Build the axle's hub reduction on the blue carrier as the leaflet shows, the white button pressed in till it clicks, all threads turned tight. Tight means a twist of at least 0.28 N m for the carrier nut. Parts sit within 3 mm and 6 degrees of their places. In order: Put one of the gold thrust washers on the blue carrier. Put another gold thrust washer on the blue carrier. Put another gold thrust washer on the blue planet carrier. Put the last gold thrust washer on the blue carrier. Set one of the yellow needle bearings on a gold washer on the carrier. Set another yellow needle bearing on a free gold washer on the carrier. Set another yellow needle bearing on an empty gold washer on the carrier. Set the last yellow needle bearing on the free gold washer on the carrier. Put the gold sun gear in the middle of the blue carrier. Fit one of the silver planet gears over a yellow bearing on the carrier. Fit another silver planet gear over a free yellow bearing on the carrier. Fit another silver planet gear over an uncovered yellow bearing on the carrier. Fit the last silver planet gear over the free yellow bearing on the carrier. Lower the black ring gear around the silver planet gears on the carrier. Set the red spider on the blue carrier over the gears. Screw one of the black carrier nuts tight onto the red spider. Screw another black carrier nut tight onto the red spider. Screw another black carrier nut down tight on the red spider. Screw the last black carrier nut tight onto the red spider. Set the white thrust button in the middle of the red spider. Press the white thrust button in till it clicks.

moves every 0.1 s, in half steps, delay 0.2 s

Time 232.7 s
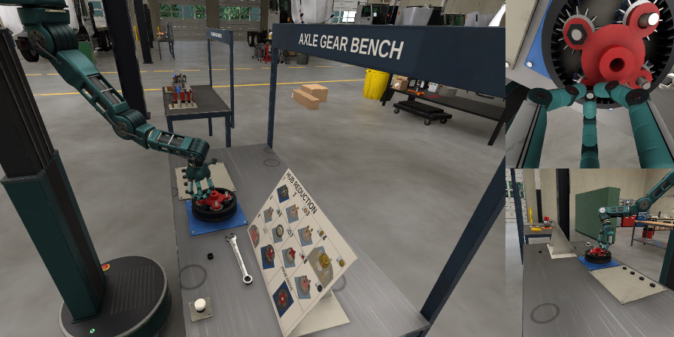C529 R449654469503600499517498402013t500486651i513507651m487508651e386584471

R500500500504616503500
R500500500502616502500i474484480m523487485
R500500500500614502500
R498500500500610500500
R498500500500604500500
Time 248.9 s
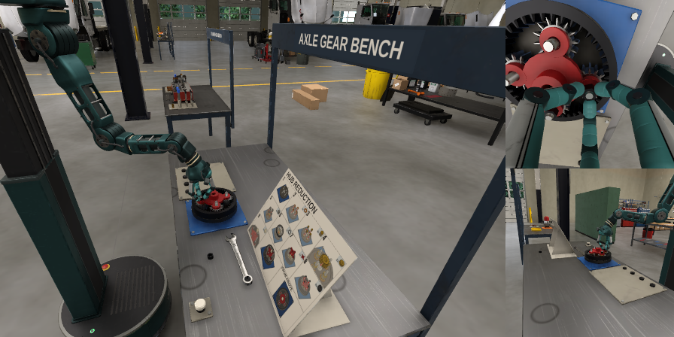C529 R449654469500600501400500502018t500482652i515509652m485508652e366596481

Rm499501500
R500498500498498500500t500501500i500500499
R500494500498480500500
R500488500500458500500
R500490498500430500500
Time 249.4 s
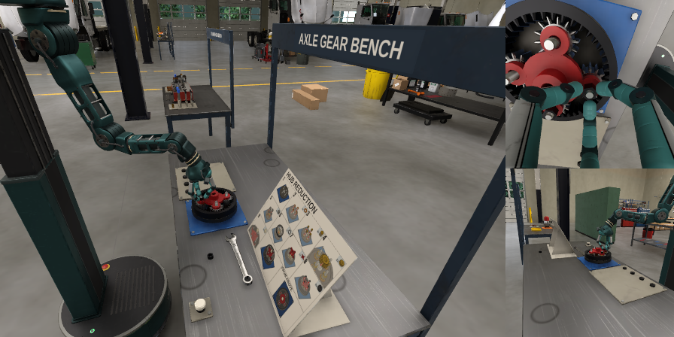C529 R449654470500600500400500499021t500481651i516509651m484509652e366596481

R500496498500406500500t500498501i502501501m498501500
R500500498500392500500t500497501
R502500498498384498500t500497501i503501501
R502500498498380498500t500498501i502501501m499501501
R500498500498380498500
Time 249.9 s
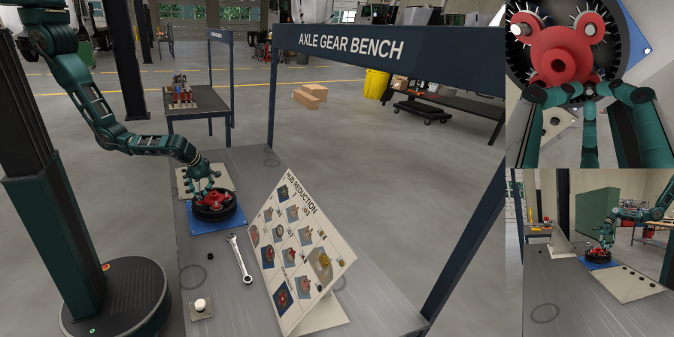C529 R449653469500600499430500429024t500480652i517510651m482510652e374592475

R500498500498380498500
R500500500498380500500
R502500500498380502500
R502498500498380502500
R502498500498382502500
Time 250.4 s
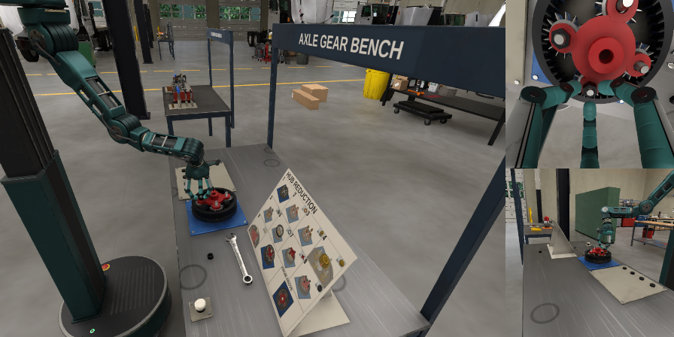C529 R449653469503600499534498406027t500479652i519511652m481511653e393579471

R500500502498382502500
R499500504496380501500
R499500504496380501500
R500500502496380499500
R500500500498380500500
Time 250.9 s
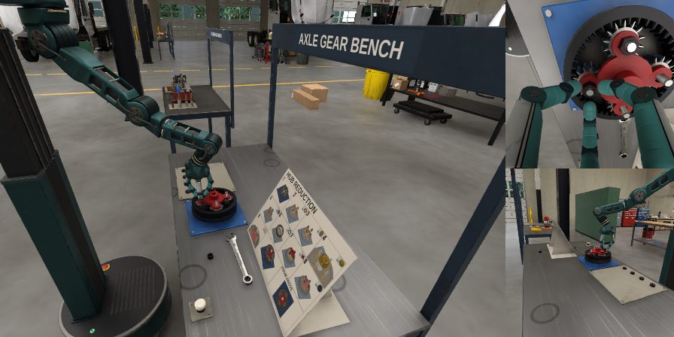C529 R449653469503600500599497489027t500479652i518511652m481511653e405568477

R498500502496380501500
R498500500496380501500
R498500500496380501500
R498500500498382502500
R498500502498382502500
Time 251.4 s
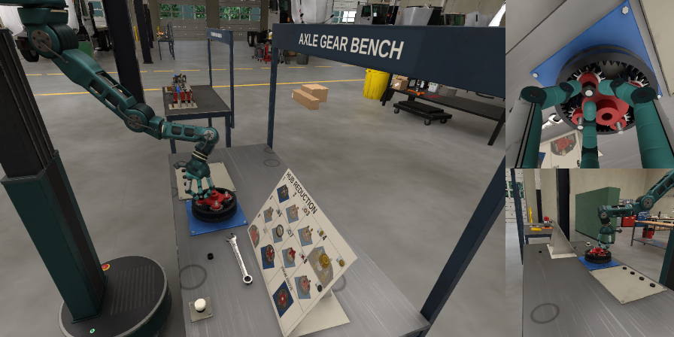C529 R449652469502600500554498584027t500479652i519511652m481511653e391583486

R498502502498380502500
R498502500500380502500
R498500500500380502500
R500502500500384500500
R500506498500392498500
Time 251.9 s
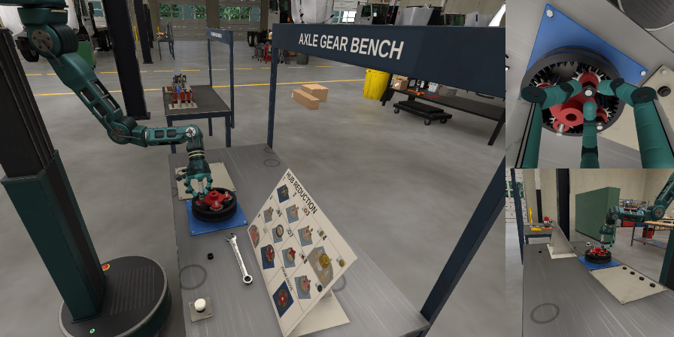C529 R449652470500600501448499586026t500479652i519511652m482511653e372594485

R500508498500412498500t500504500i497498500m504498500
R500508498500452498500t500505500i496498500
R500508500500484500500t500505500m505497500
Rt500500499i496498500m505497500
R498502500t500503498i496498498m504498498
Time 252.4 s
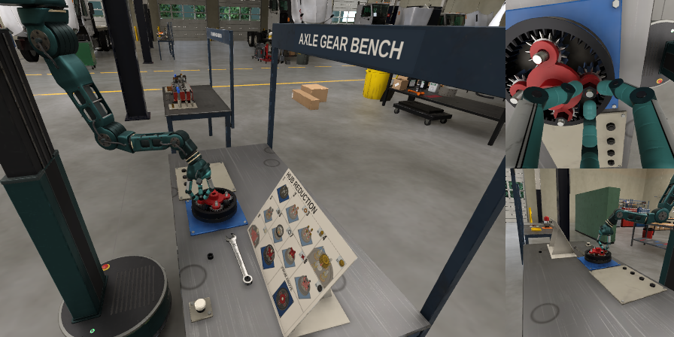C529 R449654469500600500404500529021t500481653i517510652m484509653e367596482

Rt500512495i486492493m513492492
Rt500520490i478487485m522487484
Rt500522489i475485483m525485482
R500500500500504500500t500523487i474484481m526485481
R500500500500534500500t500531479i464479468m535479468
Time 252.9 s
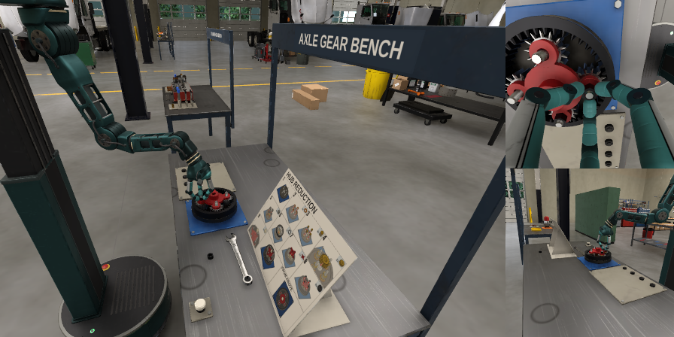C529 R449654469500600500404500528015t500484652i514508651m487507651e366596482

R498500500500572500500t500532478i464479467m537479466
R498500502500598500500i464479467
R498498502500610500500
R498498502500614498500
R498498502498616498500
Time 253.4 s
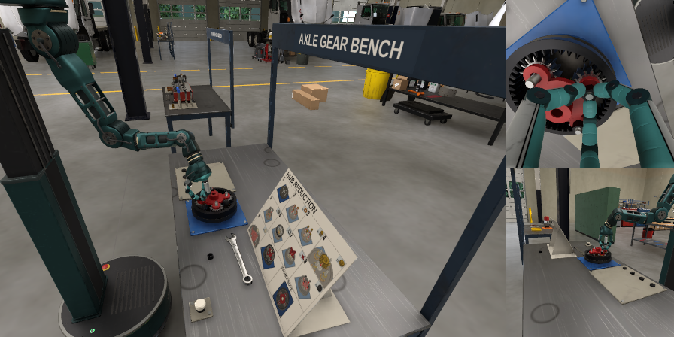C529 R449655469500600501434500575013t500485651i513507651m488507651e370595484

R498498502501616496500
R500498502503616495500
R500500500503616496500
R500500498504616501500i466480469m536478466
R500500498505616503500
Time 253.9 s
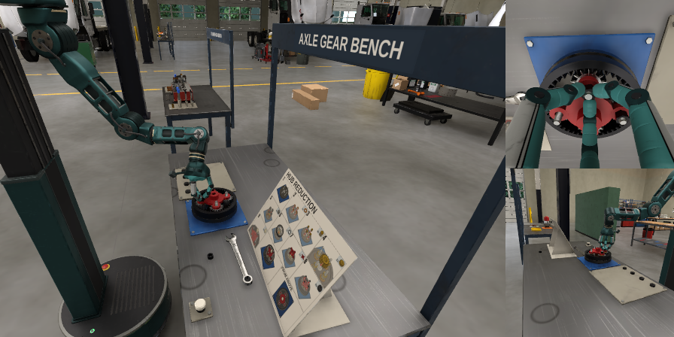C529 R449655470506600500543498590013t500485651i512507650m487507651e388585486

R500498498506616501500
R500498498506614499500
R498498498506616499500
R498498500506616499500
R498500500506616499500i466480469m536478465
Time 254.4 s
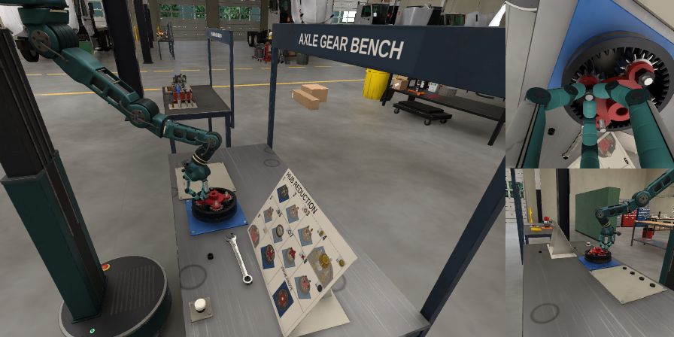C529 R449655469505600499600495505013t500485651i512507650m487507651e403570478

R498500500507614497500i466480469m537477465
R498500498507616497500m537477465
R498502498507616497500i467480470m537477465
R498510502506616499500t500525483i468481470m534481469
R498510502506616499500t500525482i467481469m534480468
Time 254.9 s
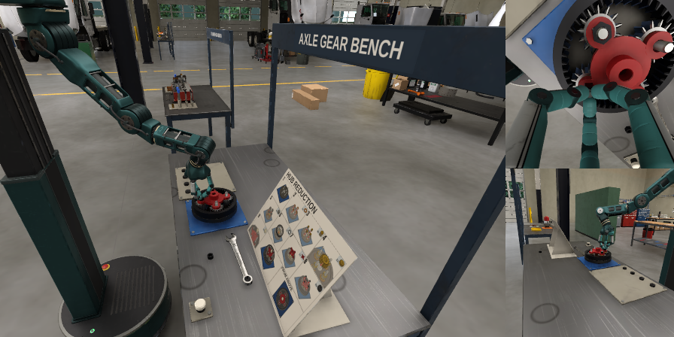C529 R449654469505600499552496415006t500490649i510506650m490506650e394578471

R498510502506616501500
R498510502505616503500
R500510502504616503500
R498510502502616502500
R498510502502618502500
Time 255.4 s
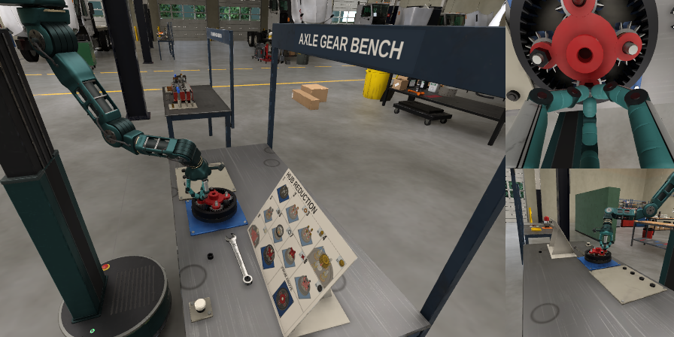C529 R449654469501600499450500413006t500490649i510506649m490506650e377590474

R498510502502614500500
R498510502500606498500
R500508502498590498500t500524483i468482471m533481469
R500508502498552498500t500515491i478487483m523487482
Rt500498500i497498498m504498497
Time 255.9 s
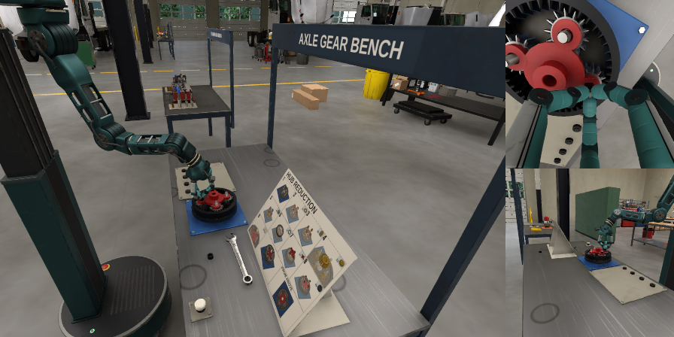C529 R449654469499600500400499494006t500490649i510506649m490506650e367596480

Rt500489504i508505503m492505502
Rt500487504i510506504m490506503
Rt500485505i512507504m488507504
Rt500489503m494503502
Rt500498500i502501500m499501500
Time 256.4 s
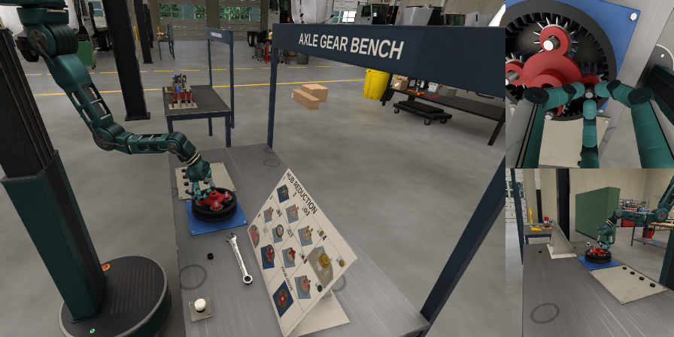C529 R449654469500600500400500501022t500480652i516510652m483510652e366596481

R502494498500494500500t500498501i499499500
R504488499500472500500
R502486498498446500500
R500490500500416500500t500501500
R500496500500396500500
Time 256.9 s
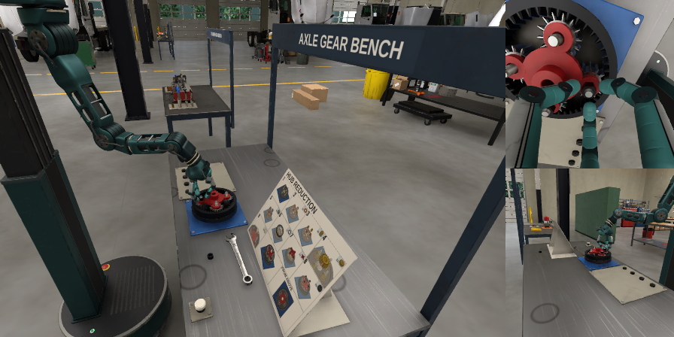C529 R449653469499600500402499481030t500477653i520511653m480511652e367595480

R502498498500386498500
R502500498500384498500
R502500498501386496500
R502500500498388498500
R500500500498386498500
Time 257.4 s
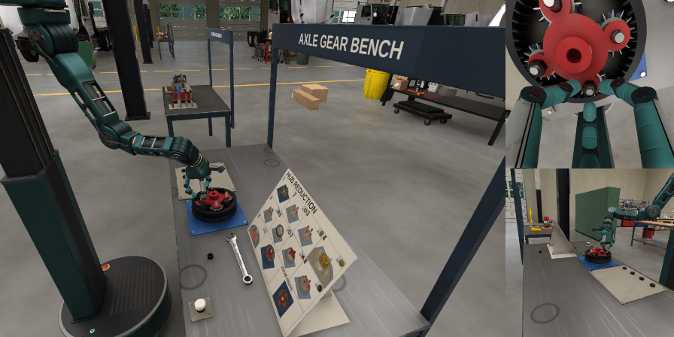C529 R449652469501600499456500410029t500477653i519511653m480511652e376591474

R500500500498386500500
R500498500498386500500
R502498502498386502500
R502500502498386502500
R502500502496386501500
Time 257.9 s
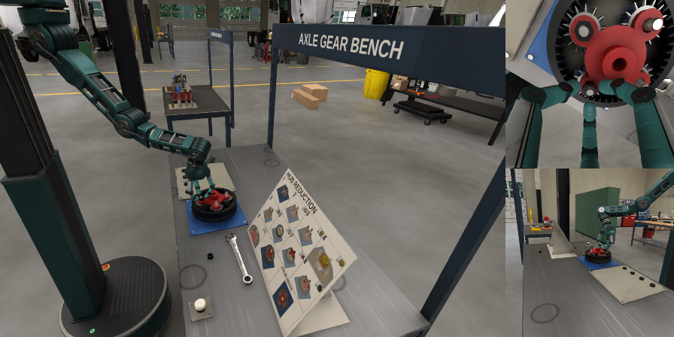C529 R449653469503600500565498424029t500477653i519511653m480511652e397575471

R500500502496386501500
R500498502498386502500
R500500502498388500500
R500500502496388499500
R498500502496386501500
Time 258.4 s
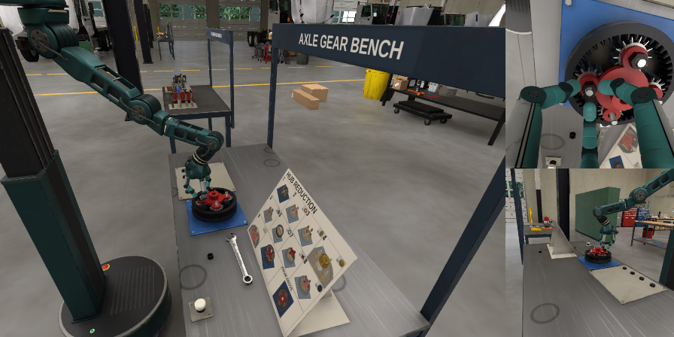C529 R449652469503600500600497508029t500477653i519511653m480511652e405568477

R498500500496386501500
R498502500496386499500
R498502502498386502500
R498500500497386504500
R500502500498386502500
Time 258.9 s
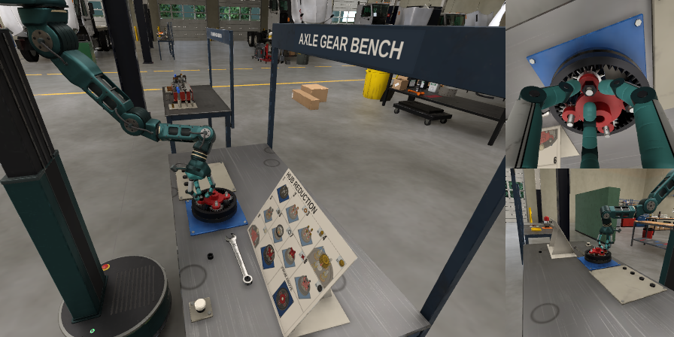C529 R449652469503600500542499591029t500477653i519511653m480511652e392582485

R498506500500388502500
R498508500500402502500
R500510500498444500500
R500512500500482500500t500505499i496498499m503498500
Rt500506499i495497499m504498500
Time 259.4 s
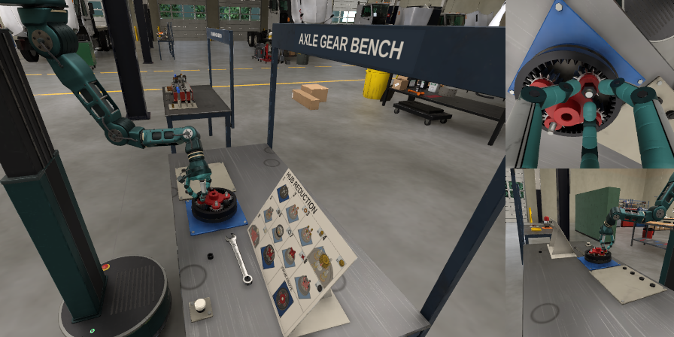C529 R449654469500600500447500585028t500477653i519511653m481511652e374593485

R500502500500500500500t500506500i495497500
Rt500505500i496498500m504498500
Rt500499500i496498500m504498500
Rt500499500i499500500m504498500
Rt500504498i496498498m503498498
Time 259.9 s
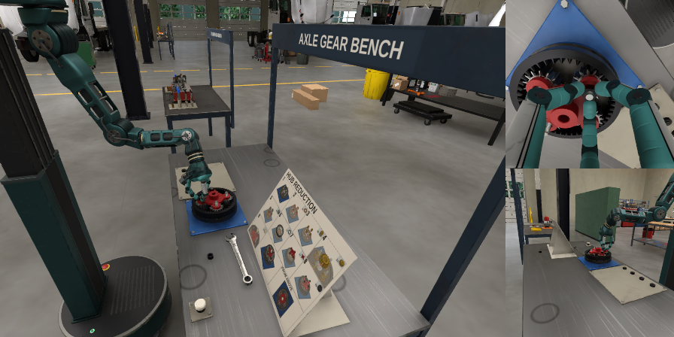C529 R449655469500600500446500584017t500483653i514508653m485509653e374593485

Rt500519491i480488487m520489487
Rt500527484i470482476m530483476
Rt500526485
Ri471483477
Rt500526485i470483477m530483477
Rt500526484i469483476m530483476
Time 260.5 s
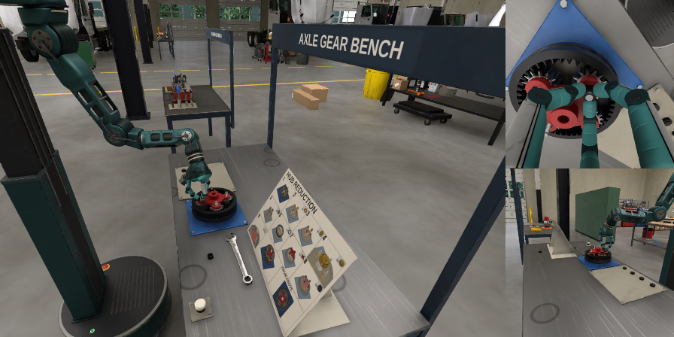C529 R449655469500600500446500584013t500485652i512507651m487507651e374593485

Rt500527484i469482475m531482476
Rt500527483i468482474m532482475
R500498500500514498500t500528482i467482472m533481473
R500500502501556496500t500529481i467481471m533481472
R500500502501594496500i466481471m534481472
R500500502501610496500t500531480i465480469m535480470
R500500500503612495500t500533477i463479465m537479466
R500502500505614497500t500534476m537479465
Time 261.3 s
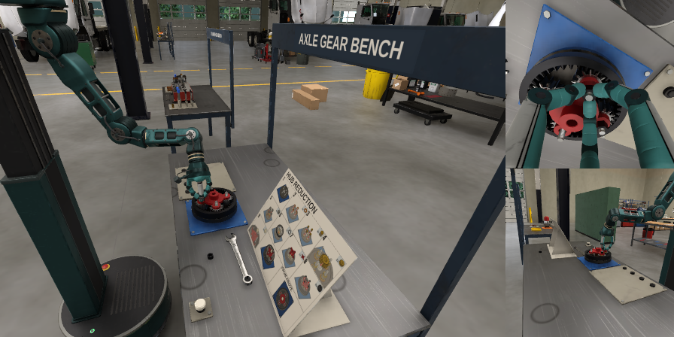C529 R449655469502600500481500598012t500485652i512507651m487507651e379591486

R500502498504608501500i463479466m536480466
R498506500503588505500i464480467m533481471
R500510498503568505500t500527480m534480467
R498510498505560503500
R498510500504552501500
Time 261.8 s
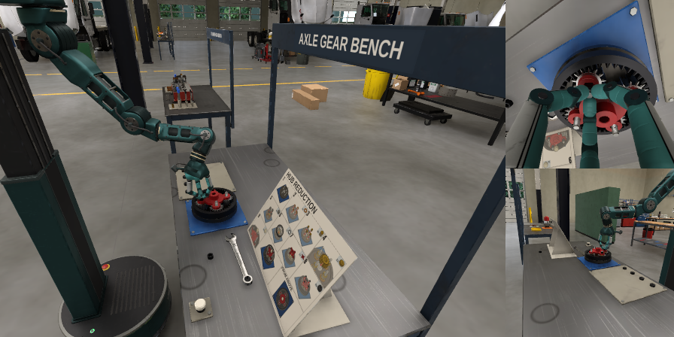C529 R449654470506600498573497569006t500490649i510506650m490506650e396578484

R498510500502534500500
hold
Rt500528480i464479466
hold
R498510500502498500500t500527481i465480468m534480468
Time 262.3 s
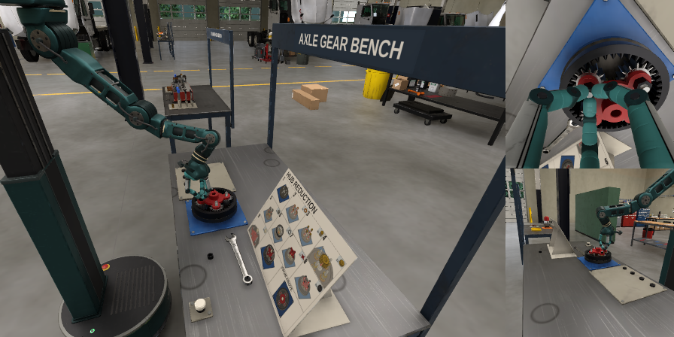C529 R449654469505600498589496545007t500489650i511506651m489506651e400575482

R498510500502484500500t500517489i476486481m524486481
R498510500500476502500t500500499i496497496m504498496
R498508500500480502500t500489503i508505502m492505502
R498504500500484502500t500487503i510506502m490506502
R498496498502484502500t500485504i512507503m489506503
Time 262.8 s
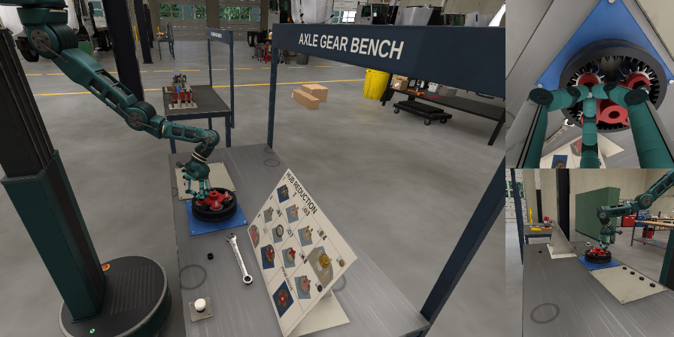C529 R449654469505600499583497556007t500489649i510506650m489506650e398576483

R500488500501472504500t500493502i507504502m495503501
R500490500500444502500t500499500i501501500
R500498502498418500500t500502500m501500500
R498500502498406502500i498499500
R498500502498404502500
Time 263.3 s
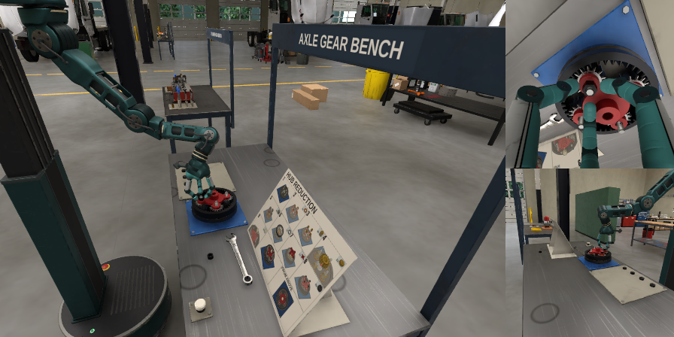C529 R449652469503600500566498575032t500475653i521512653m480512652e395580484

R500500500498404502500t500501500
R500490500498416502500
R500460502498454502500
R498430508500482500500t500499500i501501500m499501500
R502412521500484500500
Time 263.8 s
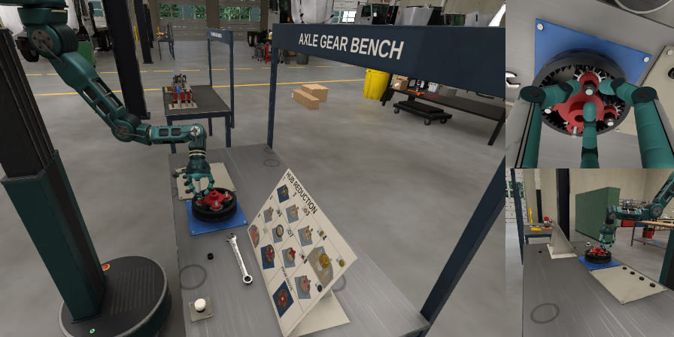C529 R449650469501600500482500598029t500478653i519511653m480511652e379590486

R502408533500474500500
R502406541500468500500t500499500
R503406547502466502500
R504406550502464502500
R505406548500462502500
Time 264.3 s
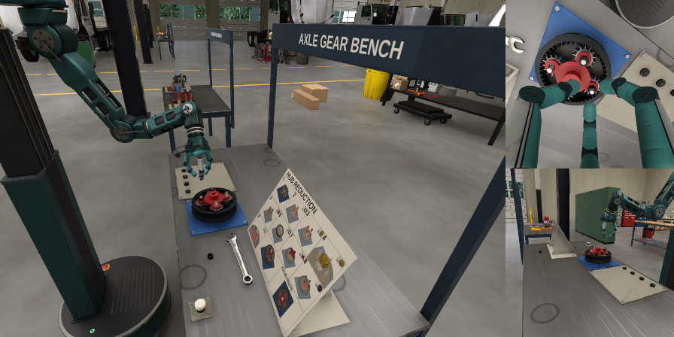C529 R449626477501600500461501592031t500476653i520512653m479512652e380590489

R505406548500464502500
R502418543500468502500
R501454525
R501486506502494500500
R500500498
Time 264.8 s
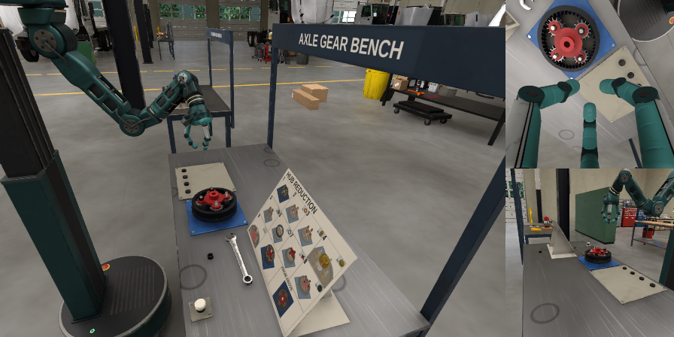C529 R450603489500600499434501575031t500476653i521512653m479512652e387585494

hold
hold
hold
R500502500
hold
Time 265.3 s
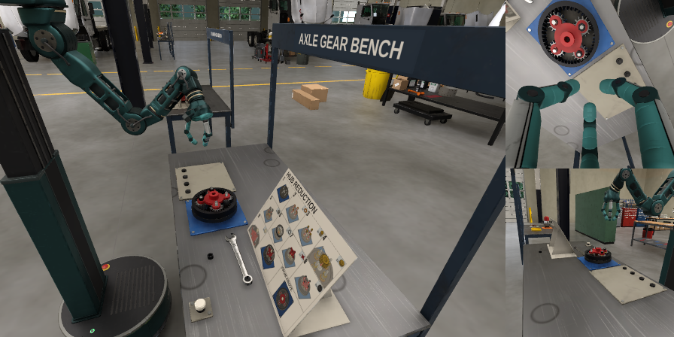C529 R450602489500600500434500575031t500476653i521512653m479512652e387585494

R500502500
hold
hold
hold
B500500497
B500500490
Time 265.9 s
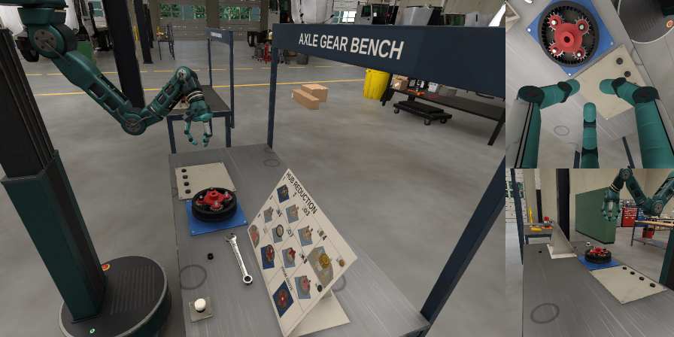C529 R450603489500600500434500575031t500476653i521512653m479512652e387585494

B501500479
R500500498 B501500469
B501500460
R501500496 B501500452
B502500444
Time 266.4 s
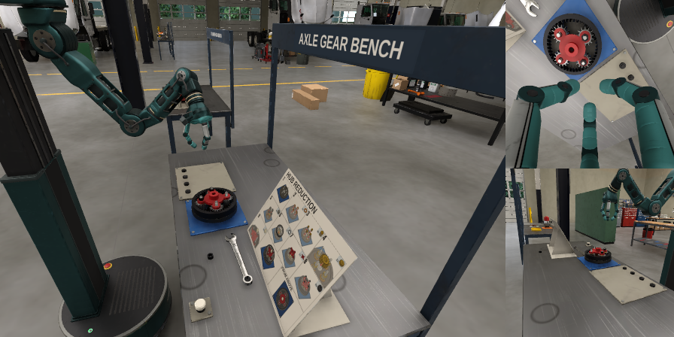C529 R451603478500600500440500580031t500476653i521512653m479512652e388585488

R500500498500502500500 B502500438
R500500500 B502500432
B503500427
B503500423
R500500498 B502500421
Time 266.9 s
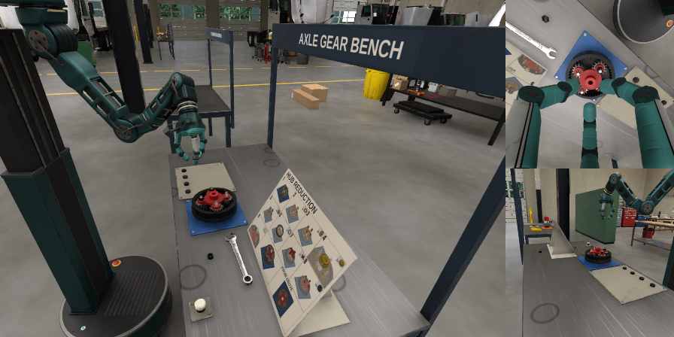C529 R448603447500600500462500593031t500476653i521512653m479512652e390585472

B502500419
B503500419
B503500420
B502500422
B502500425
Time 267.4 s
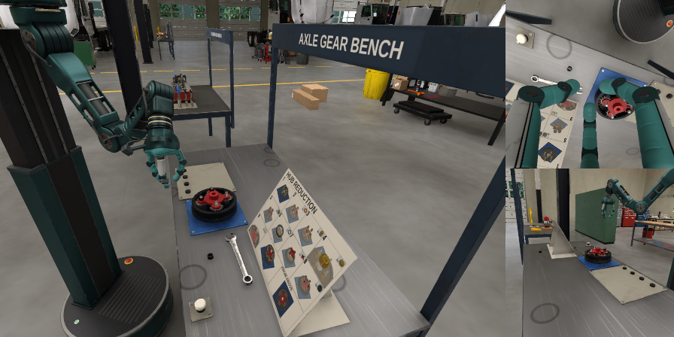C529 R434603410500600500492500600031t500476653i521512653m479512652e386585451

B502500429
B502500435
B502500442
R500500502 B502500449
R502500502 B501500457
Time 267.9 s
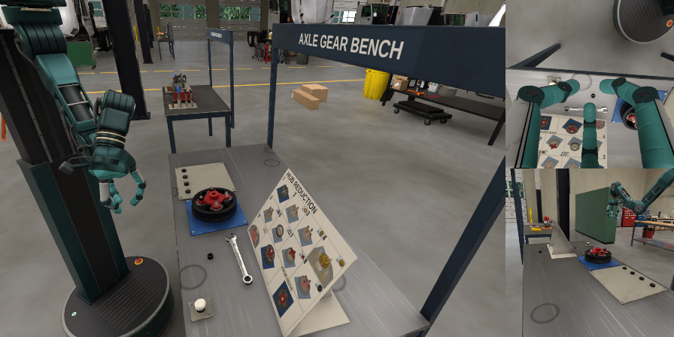C529 R413603383500600500517500599031t500476653i521512653m479512652e377585435

B501500466
B501500476
B501500485
R502500502
B505500499
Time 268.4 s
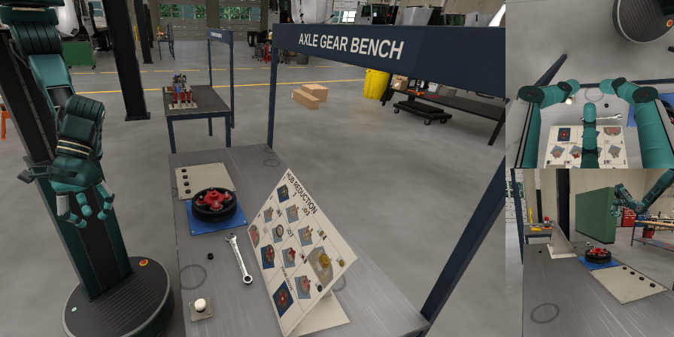C529 R402603374500600500528500596031t500476653i521512653m479512652e373585430

B515500501
B525500501
R507504493 B535500501
B543500501
B551500501
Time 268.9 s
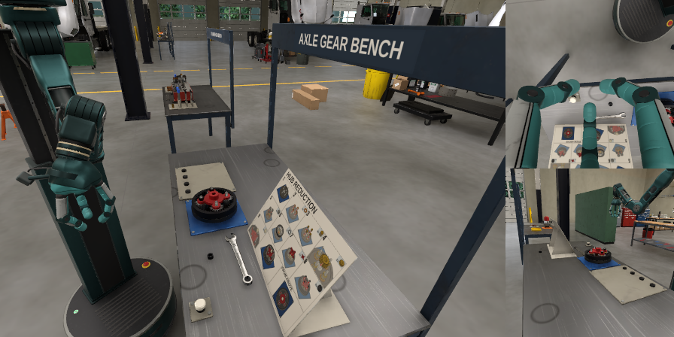C529 R407602369501600500529500596031t500476653i521512653m479512652e377585426

B557500500
R500500500500498500500 B562500500
B566500500
B568500499
B569500499
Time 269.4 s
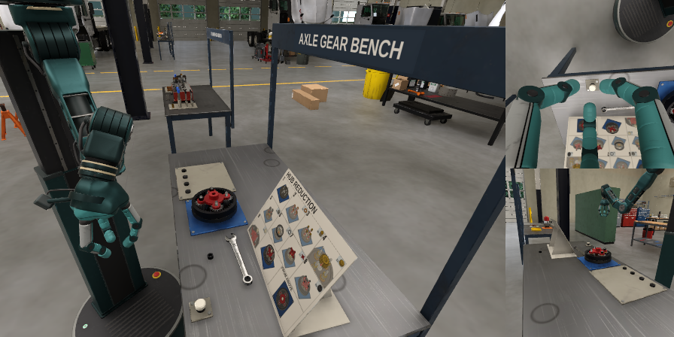C529 R430602350500600500528500596031t500476653i521512653m479512652e398585408

B568500499
B566500499
B562500499
B557500500
B550500500
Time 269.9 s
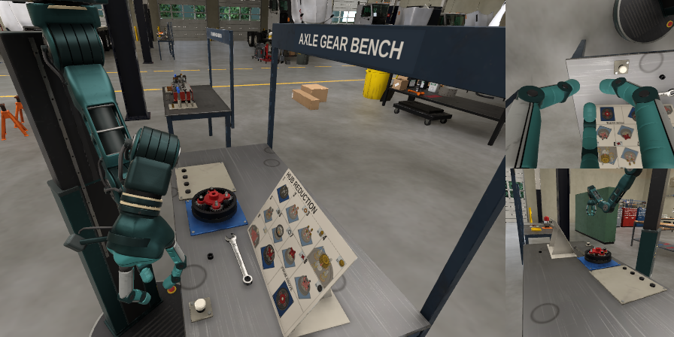C529 R461603323500600500528500596031t500476653i521512653m479512652e431585380

B543500500
B534500499
B525500500
B515500500
hold
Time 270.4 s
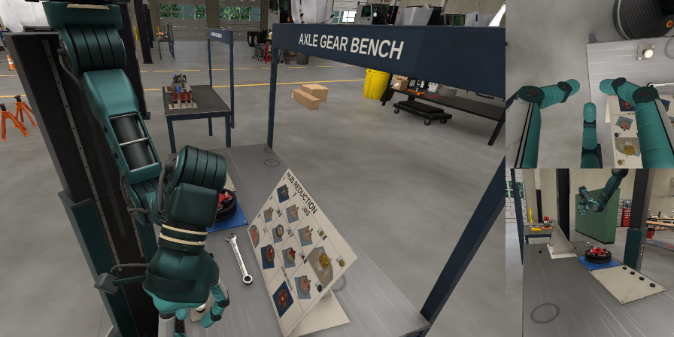C529 R477603310500600500528500596031t500476653i521512653m479512652e446585367

B502500505
B504500514
B507500525
R507502497 B510500535
R509504498 B512500544
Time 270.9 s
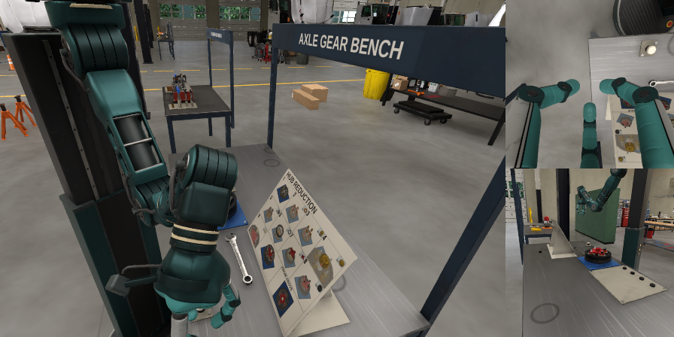C529 R483602311501600500525500597031t500476653i521512653m479512652e452585366

B515501552
R502500502 B517501560
B519501566
B520501571
R502500500 B521502576
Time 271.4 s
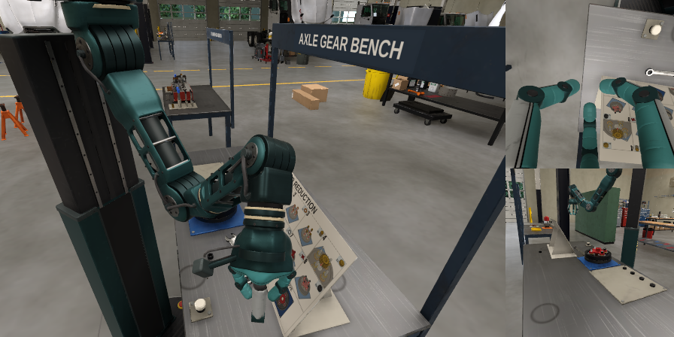C529 R510603325500600500505500600031t500476653i521512653m479512652e468585373

B522502580
R502500502 B522502580
B523502580
B523502580
B522502579
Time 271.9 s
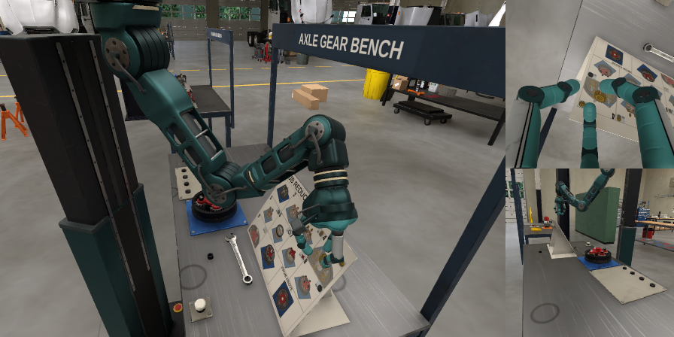C529 R542603355500600500475500597031t500476653i521512653m479512652e487585388

B521502576
B520502571
B519502565
B517501558
B515501551
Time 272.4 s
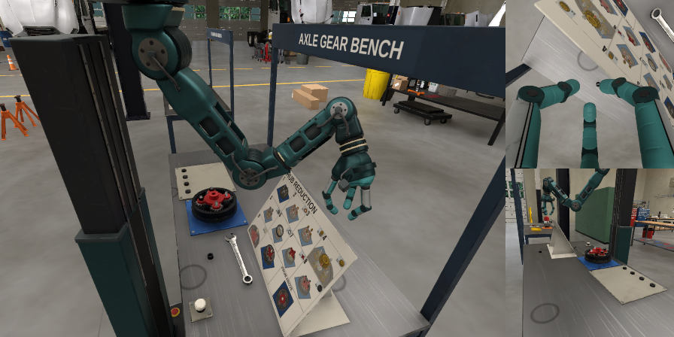C529 R562603391500600500449500586031t500476653i521512653m479512652e501585407

R498500498 B512501544
B509501536
B507501526
R498498498 B505501516
R499498496 B503501507
